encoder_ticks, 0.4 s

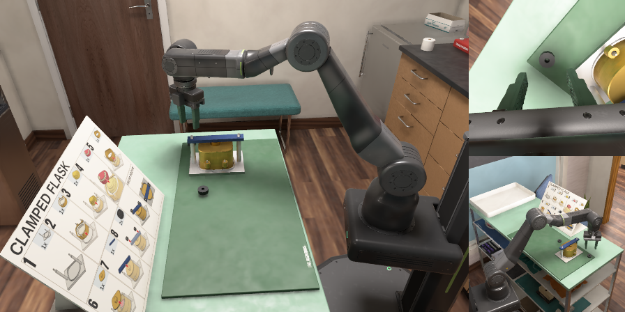R joints 3 47 44 0 88 -63, 700 -97 100, 0 0 -100, -87 50 0, 53. Torso joints 329. Base. Camera 353 864 652, 17 -81 -56, -98 -19 -2
2080,2588,2554,2047,3047,1330,53,329,0,0,2048

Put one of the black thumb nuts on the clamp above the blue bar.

2080,2607,2602,2047,2979,1331,53,329,0,0,2048
